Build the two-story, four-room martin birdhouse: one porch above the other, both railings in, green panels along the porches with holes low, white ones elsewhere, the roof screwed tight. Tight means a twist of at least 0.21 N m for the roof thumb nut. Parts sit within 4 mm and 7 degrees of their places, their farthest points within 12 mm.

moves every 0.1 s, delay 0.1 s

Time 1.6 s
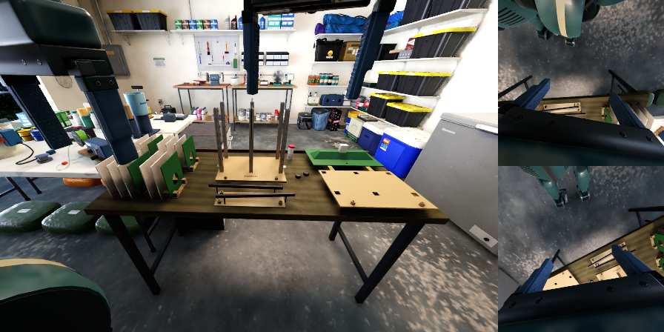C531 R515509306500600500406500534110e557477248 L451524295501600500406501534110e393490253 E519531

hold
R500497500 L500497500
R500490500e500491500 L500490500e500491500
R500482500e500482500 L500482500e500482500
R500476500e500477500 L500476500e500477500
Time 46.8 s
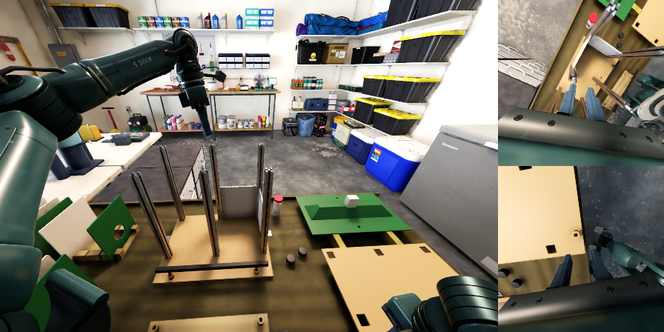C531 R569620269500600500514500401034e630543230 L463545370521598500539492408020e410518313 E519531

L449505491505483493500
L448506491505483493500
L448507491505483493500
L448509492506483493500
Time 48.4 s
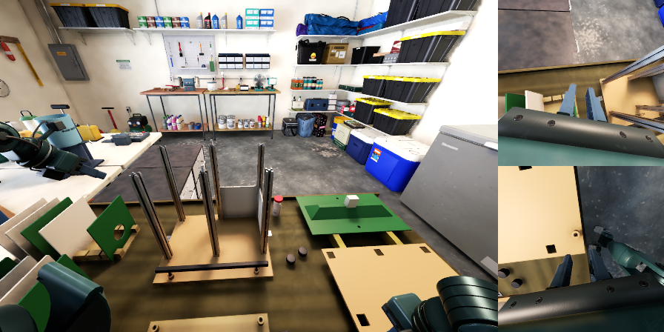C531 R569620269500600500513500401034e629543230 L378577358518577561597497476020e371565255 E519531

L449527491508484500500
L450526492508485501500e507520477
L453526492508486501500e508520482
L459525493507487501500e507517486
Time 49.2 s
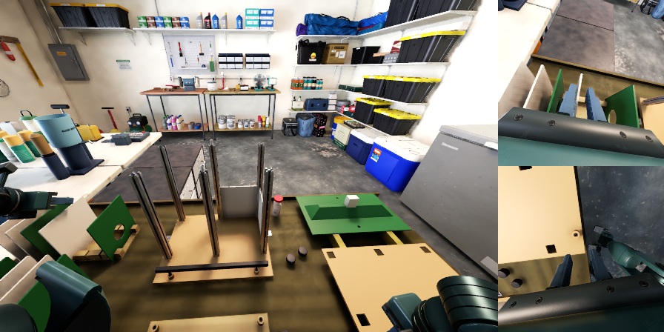C531 R569620269500600500514500401034e629543230 L350597353497567574600499505020e375577243 E519531

hold
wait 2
L500508500500499500496
L500517500
L500520500
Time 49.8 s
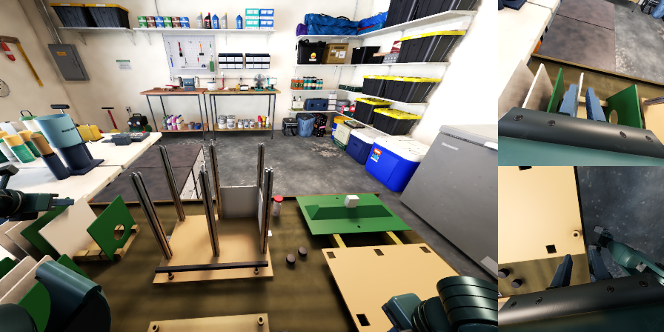C531 R569620269500600500513500401034e629543231 L350599353496567574600499506016e376577242 E519531

L500517500
L500510499
hold
hold
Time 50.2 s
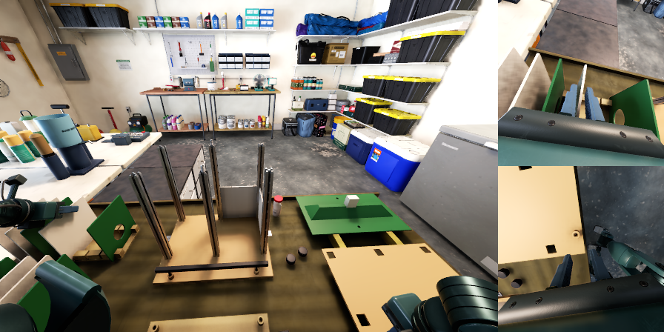C531 R569620269500600500514500401034e629543230 L350605353496567574600499506016e376578242 E519531

L501500500500500500484
hold
hold
hold
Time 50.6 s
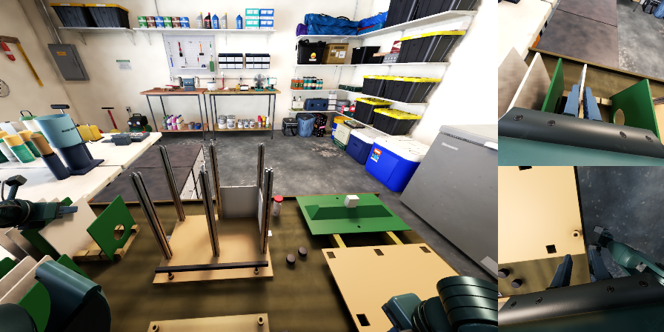C531 R569620269500600500514500401034e629543231 L350605353496567574600499506004e376578242 E519531

hold
hold
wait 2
L500492500e500501502
L500483500e499499503
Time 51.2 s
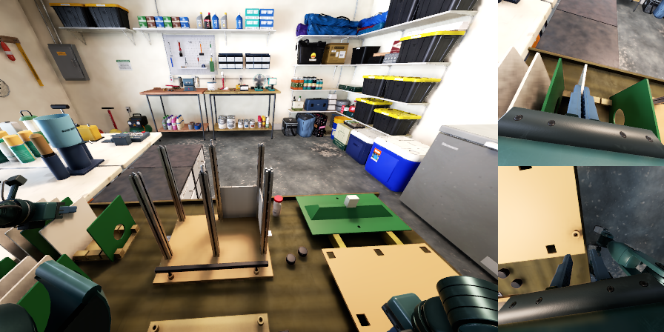C531 R569620269500600500514500401034e629543230 L350604353496567574600499506003e376578242 E519531

L501470501500501500500e497494504
L504462501500502500500
L512455503500505500500
L521452506500509500500e493486512
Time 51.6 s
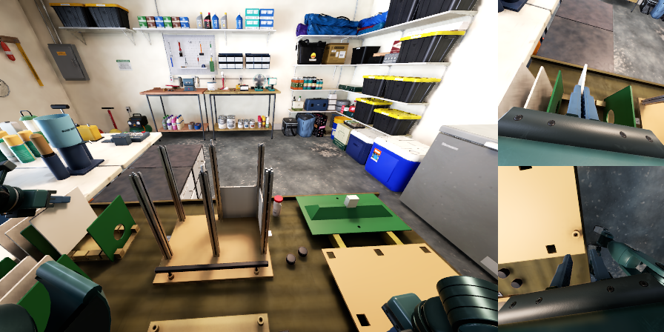C531 R569620269500600500513500401034e630543231 L352589353499567574600499502003e374574244 E519531

L529452508500512500500e494488516
L532453509501513500500e495488519
L533454509501514500500
L533454508500514500500
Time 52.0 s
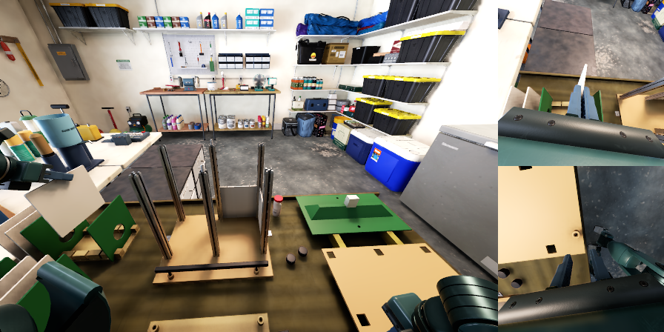C531 R569620269500600500514500401034e629543230 L365569357513566574599499484003e372568251 E519531

L534455508500514500500
L535455508500515500500e498482529
L536456508500515500500
L536456509500515500500
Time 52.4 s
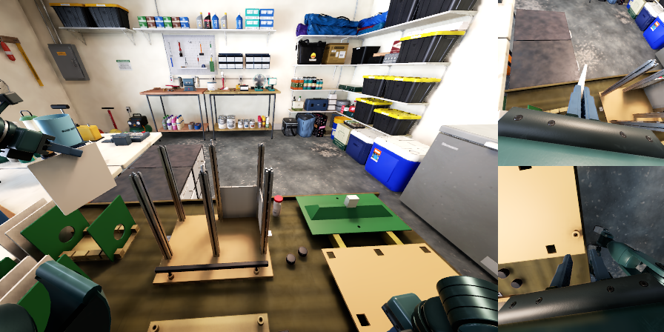C531 R569620269500600500513500401034e629543230 L380550360528567569593499463003e371560263 E519531

L536457508500515500500
L536456508500515500500
L536456508500515500500
L536457508500515499500
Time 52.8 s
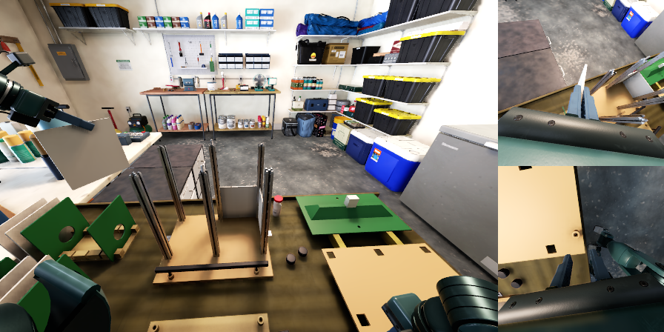C531 R569620269500600500513500401034e629543231 L395532363542567561583499444003e373547275 E519531

L537458508501516499500
L538460508501516500500
L541467508500517500500
L544475509500518500500
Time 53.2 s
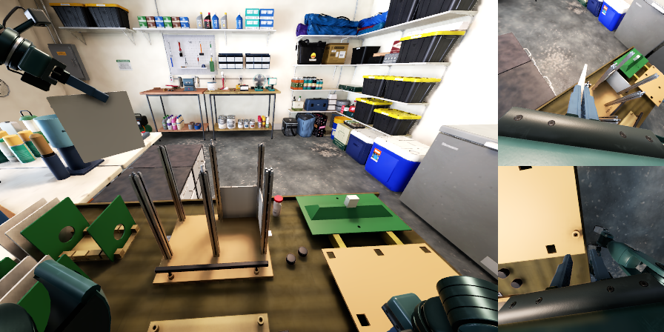C531 R569620269500600500513500401034e629543231 L411516366556566549567499426003e379534288 E519531

L545483509500519500500e519475522
L544490509500519500500e519478520
L543494509501519500500
L543496509500519500500
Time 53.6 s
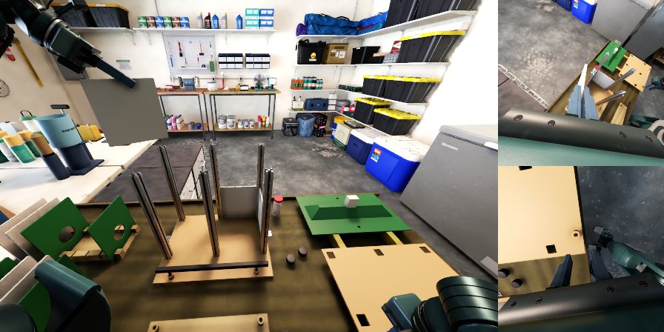C531 R569620269500600500513500401034e629543231 L430511370567566532544499410003e388525297 E519531

L544495508500519500500
L544495508500519500500
L542496508500518500500
L538497507500517500500
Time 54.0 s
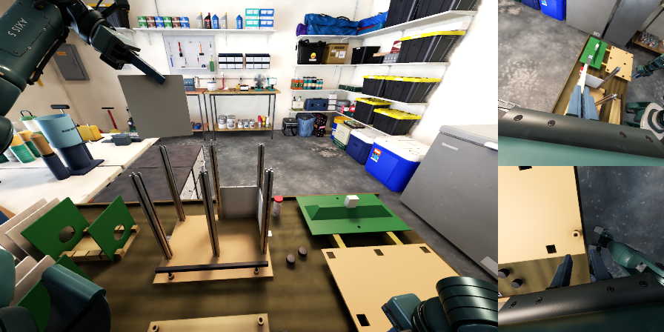C531 R569620269500600500513500401034e629543231 L448509373574567512517499401003e401519308 E519531

L527503505501512500500
L515509503501506500500
L504508501500502500500
hold
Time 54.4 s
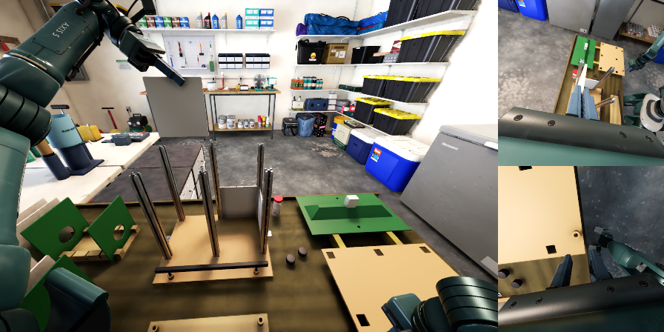C531 R569620269500600500514500401034e629543231 L456511375575567504505500400003e407518312 E519531

hold
hold
hold
L500502499
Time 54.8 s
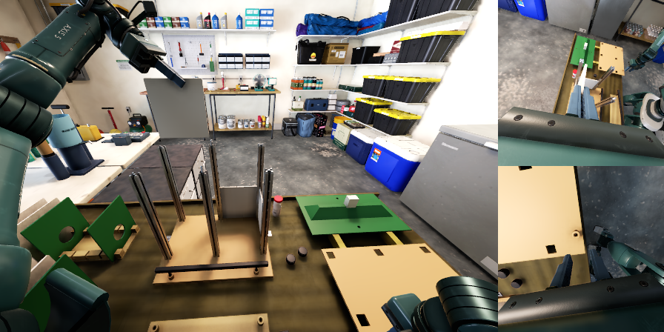C531 R569620269500600500514500401034e629543231 L456511375575567504505500400003e407518312 E519531

L501505499500500499500
L501508500
L500510500
L500512500
